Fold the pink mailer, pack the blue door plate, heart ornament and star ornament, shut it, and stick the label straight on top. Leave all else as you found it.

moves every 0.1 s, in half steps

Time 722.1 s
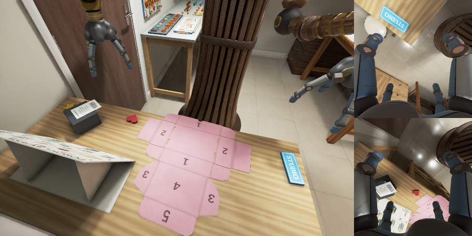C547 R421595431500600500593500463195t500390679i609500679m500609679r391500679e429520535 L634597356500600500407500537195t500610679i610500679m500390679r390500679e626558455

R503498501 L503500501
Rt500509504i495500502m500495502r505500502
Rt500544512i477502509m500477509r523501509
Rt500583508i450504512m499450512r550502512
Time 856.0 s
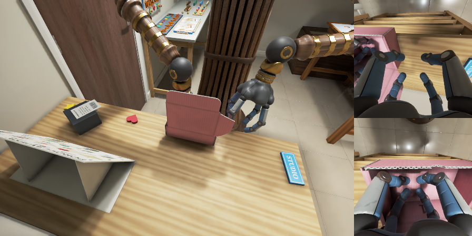C547 R512644376511599498552493415031t500476674i526500676m500526676r475500674e446519444 L566623360473593473583536542066t500543679i543500679m500457679r457500679e687540389

Rt500493504i504500501m500504501r495500503 L533496450479498502500e528494511
Ri504500501m500504501r494500503 L513500424
Rt500493504i503500501m500503501r493500503 L489502416
Rt500492504i502500501m500502501 L464500429
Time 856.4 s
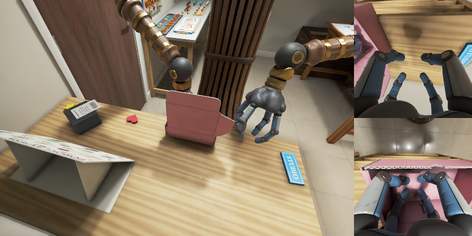C547 R512644376511599498552493415035t500475674i530500677m500530677r475500675e446519444 L569623345473589464583541539066t500543679i543500679m500457679r457500679e688539389

Ri502500501m500502501r492500504 L447498462e438498475
L436498499e437502478
Rt500493504i500500499m501500500r493500503 L448498526e452506486
Rt500494504i498500499m500498499r495501503 L474500542
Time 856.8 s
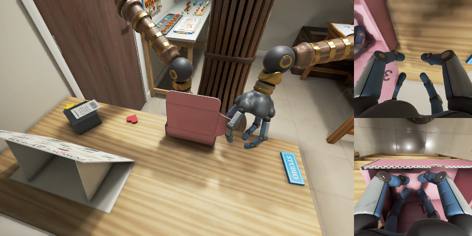C547 R512644376511599498552493415037t500475674i531500678m500531678r475499675e446519444 L557622342473590465583540539066t500543679i543500679m500457679r457500679e677539385

Rt500495504 L495500552
Rt500496503i497500499m500497499r497500502 L505500558
L503500559m501500500
Rt500494504i499500500m500499500r496500503 L497502555e498506501
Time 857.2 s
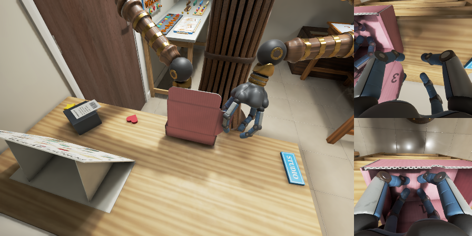C547 R512644376510599498552492415034t500475674i529500677m500529677r475500674e446519444 L557622354473589464582541539066t500543679i543500679m499457679r457500679e679542386

Ri501500500m500501500r495500503 L485502550
Rt500493504i502500501m500502501r494500503 L471500544
Ri503500501r493499503 L456498538m504500500
Rt500492505m500502501 L445500524m506498500
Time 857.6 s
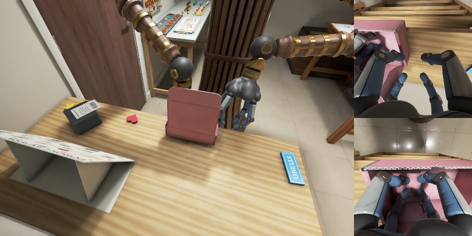C547 R512644376510599497552492415035t500475674i530500677m500530677r475500675e446519444 L554623362473589465582541541065t500543679i543500679m496458679r457500679e675544385

L445500506m505498500
Rt500494504i500499500r494500503 L448500495m504497500e445494485
Ri499500500 L462498495499502498500m503496501
Rt500493504 L480496501
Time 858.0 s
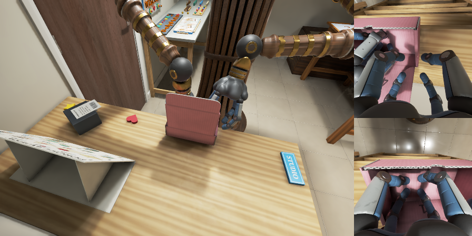C547 R512644376511599498552493415036t500475674i531500678m500531678r475500674e446519444 L543622363473589464582541539064t500543679i543500679m502459678r457500679e664544383

L505494515m500496501
Ri501500500 L530488532m499496501
Rr493500503 L546486546m498497501
L554484553e547496510
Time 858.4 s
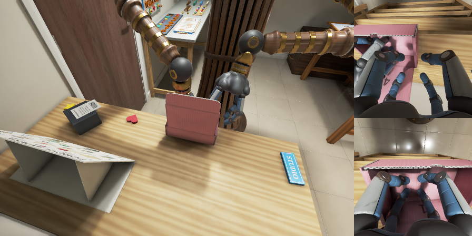C547 R512644376511599498552493415036t500475674i531500678m500531678r475500674e446519444 L547620369473589464583541539068t500543679i543500679m502455679r457500679e668544384

L544486543m498499500
Ri499500500m500499500r494500503 L523494520m499501500
Rt500494504r495500503 Lm499502499
Ri498500500
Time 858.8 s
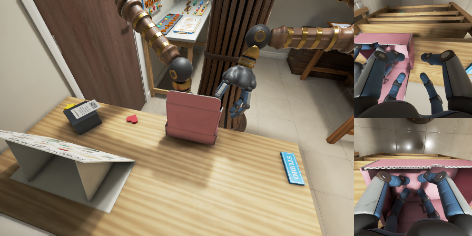C547 R512644376511599498552493415036t500475674i531500678m500531678r475500674e446519444 L553618374473589464583541539068t500543679i543500679m500455679r457500679e674543385

hold
Ri500500499r494500503
Rt500493504i501500500m500501500
R503508501499502503500i502500501r493500504 L514490502506500499500
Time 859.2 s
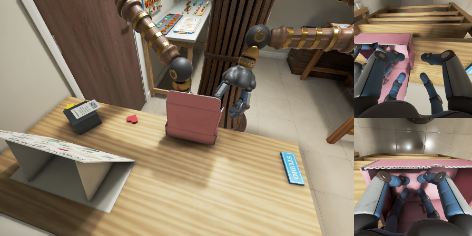C547 R512644376511599498552493415036t500475674i530500677m500530678r475500674e446519444 L553619374473589464583540539067t500543679i543500679m500456679r457500679e674543385

R504494498503504514500 L540476500521500496500
R511486495505504518500t500493504 L558466495529500494500
R525484487502502513500e539484462 L562466493533500494500e548460507
R535488480500502504500t500497501i502500500m500503501r497500501e538494465 L559468492533500494500
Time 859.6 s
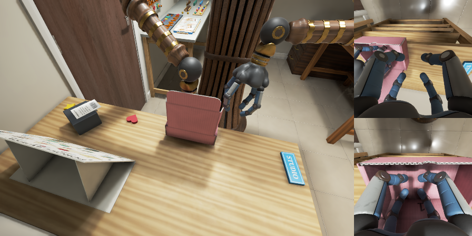C547 R514643374501600500550500414043t500468678i531500678m500531678r468500678e452515437 L563613374476595481584530546067t500543679i543500679m500456679r457500679e683537386

R538494474499504503500t500498501 L557468489533500494500
R539498467m500502501 L553476480529500496500
R538498456500502500500 L547486469523502497500
R531498446499502498500 L539494453514504502500
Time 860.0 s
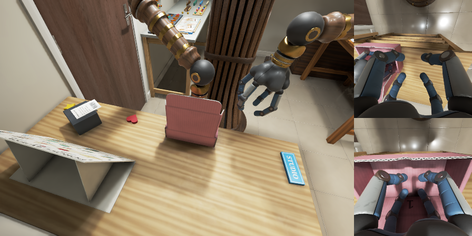C547 R522642366500600500548500412048t500466679i533500678m500534679r467500679e460517431 L574608370479598502585517550067t500543679i543500679m500456679r457500679e691533389

R517500440500502500500e544520471 L532500434504504507500
R508498436e547520469 L526502419496504511500
R508498433e546524472 L524504409494504510500e508510507
R508500436497502499500e547526474 L519504405494504510500e496508500
